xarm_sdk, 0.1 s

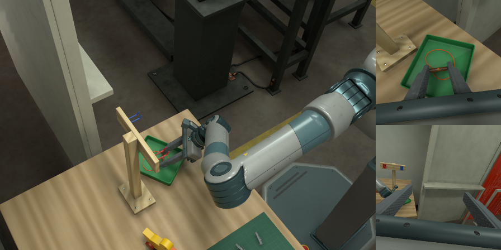R 462 -18 1356, 47 87 -18, 88 -46 10, 128. L 433 618 836, 42 54 -73, 79 -61 0, 44. Camera -194 1107 2175, 42 -40 -82, -64 -77 5
right.set_servo_cartesian([462.5, -18.4, 1356.3, 151.2, -78.4, 90.9])
right.set_gripper_position(850)
left.set_servo_cartesian([433.3, 617.7, 836.4, -180.0, -43.0, 52.1])
left.set_gripper_position(294)

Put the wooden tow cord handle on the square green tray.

right.set_servo_cartesian([462.3, -18.5, 1356.4, 150.8, -78.5, 91.3])
left.set_servo_cartesian([445.5, 621.9, 823.6, -180.1, -43.1, 52.1])
left.set_gripper_position(263)
